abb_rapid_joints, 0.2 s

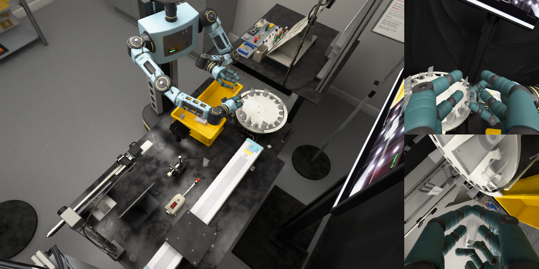R joints 76 5 -62 31 132 -81 137, 586 64 994, -22 93 -31, -61 -37 -70, 0, tips 18 -6 130, 19 7 131, -19 17 131, -19 -16 131. L joints 40 18 -61 126 -40 -96 167, 521 79 1062, 98 21 -2, 21 -93 31, 27, tips 19 22 131, 19 -22 131, -19 -21 131, -19 22 131. Torso joints 634. Base. Camera 1170 -691 2110, -40 35 -85, 60 80 5
T_ROB_R: MoveAbsJ [76.3,4.8,-62.1,31.1,131.8,-81.5,137.1], vmax, fine, tool0;
T_ROB_R: g_MoveTo 0.0;
T_ROB_R: Set_thumb [18.4,-5.8,130.5];
T_ROB_R: Set_index [18.6,7.3,130.6];
T_ROB_R: Set_middle [-18.6,17.3,130.5];
T_ROB_R: Set_ring [-18.6,-16.0,130.9];
T_ROB_L: MoveAbsJ [40.1,18.2,-60.7,126.0,-40.4,-96.2,167.0], vmax, fine, tool0;
T_ROB_L: g_MoveTo 27.3;
T_ROB_L: Set_thumb [18.6,21.6,131.0];
T_ROB_L: Set_index [18.6,-21.8,130.8];
T_ROB_L: Set_middle [-18.6,-21.2,131.1];
T_ROB_L: Set_ring [-18.6,21.6,131.1];
Set_torso [634.3];
Set_base [0.0,0.0,0.0];

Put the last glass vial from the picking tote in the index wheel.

T_ROB_R: Set_thumb [18.4,-4.3,129.9];
T_ROB_R: Set_index [18.6,3.6,129.0];
T_ROB_R: Set_middle [-18.6,12.8,129.4];
T_ROB_R: Set_ring [-18.6,-12.1,129.8];
T_ROB_L: MoveAbsJ [37.8,15.2,-52.1,128.0,-31.5,-95.5,159.1], vmax, fine, tool0;
T_ROB_L: g_MoveTo 27.8;
T_ROB_L: Set_thumb [18.6,21.8,131.1];
T_ROB_L: Set_index [18.6,-22.2,130.9];
T_ROB_L: Set_middle [-18.6,-21.6,131.2];
T_ROB_L: Set_ring [-18.6,22.0,131.2];
